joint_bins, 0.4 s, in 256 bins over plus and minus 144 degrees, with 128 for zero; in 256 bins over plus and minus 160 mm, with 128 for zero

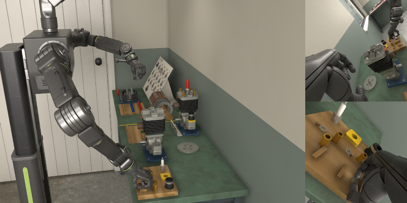R joints 35 67 -95 102 -11 -35 101, 379 -328 18, 0 0 -100, 100 1 0, 4, tips 14 26 90, 15 49 91, 5 36 60, -8 34 54, -18 33 49. L joints 77 79 -92 114 129 -38 -61, 447 227 314, 12 -29 -95, -35 88 -31, 18, tips 14 -18 90, 14 -60 91, 5 -36 62, -8 -34 55, -18 -32 50. Torso joints 856. Base. Camera 230 -1392 776, 17 93 -34, 98 -18 -2

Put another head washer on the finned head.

130 130 128 132 131 127 125 0 129 129 127 129 127 128 128 128 127 128 128 127 128 128 127 128 128 128 128 128 128 128 58 128 128 128 128 128 128 128 128 128 128 128 128 128 128 128 128 128 128 128
